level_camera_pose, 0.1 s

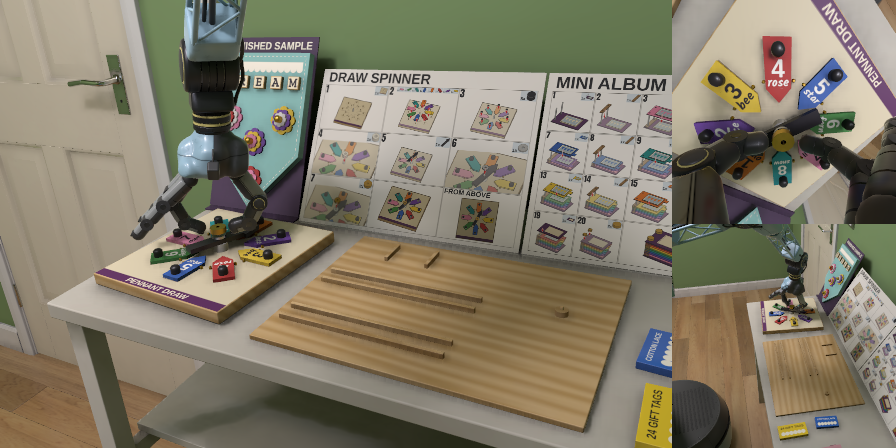R -238 435 1002, -11 99 -1, -99 -11 -12, 36, tips 0 -31 158, 30 125 157, 0 29 160, -30 123 159. Camera 495, -3 40 92, 100 8 0
R441609500489599499401489488036t500500500i500500500m500500500r500500500

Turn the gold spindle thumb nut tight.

R441609500490599495412489454034t500501500i500499500m500499500r500501499
